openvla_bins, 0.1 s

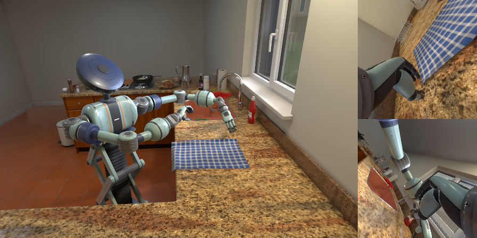R 69 -24 1515, 65 29 71, 7 -94 33, 36, tips 15 22 124, 21 73 125, 4 73 125, -13 73 121. L 365 78 1571, 38 87 30, -3 -31 95, 36, tips 15 -21 125, 21 -72 125, 4 -72 125, -13 -72 122. Camera 771, -3 -92 -39

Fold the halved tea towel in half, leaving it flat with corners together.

142 127 113 137 142 135 95 128 128 128 128 128 128 128 128 128 128 128 128 128 128 128 128 128 128 96 128 128 128 128 128 128 128 128 128 128 128 128
